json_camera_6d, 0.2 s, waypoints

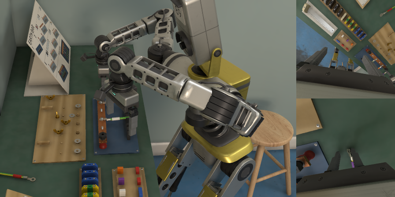R -198 -60 2020, -4 81 58, -11 -58 80, 35. L -81 65 1346, -4 81 58, -59 -49 64, 110. Base. Camera 1152, 4 -81 -58
{"right": {"position": [-0.198, -0.060, 2.020], "rotation": [-0.992, 0.033, -0.118, -0.115, -0.585, 0.803], "gripper": 0.035}, "left": {"position": [-0.081, 0.065, 1.346], "rotation": [-0.809, 0.314, -0.497, -0.586, -0.493, 0.643], "gripper": 0.110}, "base": [0.000, 0.000, 0.000]}

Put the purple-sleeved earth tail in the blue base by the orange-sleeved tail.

{"right": {"position": [-0.196, -0.051, 2.006], "rotation": [-0.992, 0.034, -0.118, -0.116, -0.584, 0.803], "gripper": 0.034}, "left": {"position": [-0.081, 0.065, 1.347], "rotation": [-0.809, 0.314, -0.497, -0.586, -0.492, 0.643], "gripper": 0.110}, "base": [0.000, 0.000, 0.000]}
